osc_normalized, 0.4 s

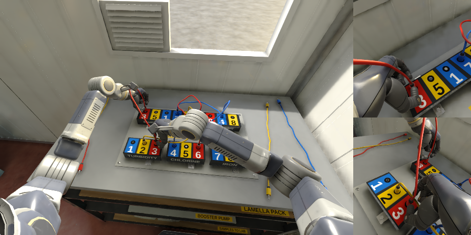R 458 121 867, -16 33 -93, 88 47 1, 11, tips 17 29 106, 17 66 107, 6 43 74, -10 40 65, -21 39 59. L 639 205 870, -5 -35 -94, -98 17 -1, 11, tips 19 -28 106, 18 -64 108, 7 -44 67, -10 -41 59, -22 -41 53. Base. Camera 113 8 1387, 68 6 -73, 9 -100 0

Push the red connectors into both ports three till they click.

[-0.002, 0.001, 0.048, -0.033, -0.004, -0.002, 0.80, 0.000, 0.000, 0.000, 0.001, -0.006, 0.008, 0.000, 0.000, 0.000, 0.000, 0.000, 0.000, 0.000, 0.000, 0.000, -0.003, -0.001, 0.039, 0.009, 0.014, 0.000, 0.79, 0.000, 0.000, 0.000, 0.000, 0.000, 0.000, 0.000, -0.001, 0.029, 0.001, -0.002, 0.003, 0.000, 0.003, 0.024, 0.000, 0.000, 0.000]
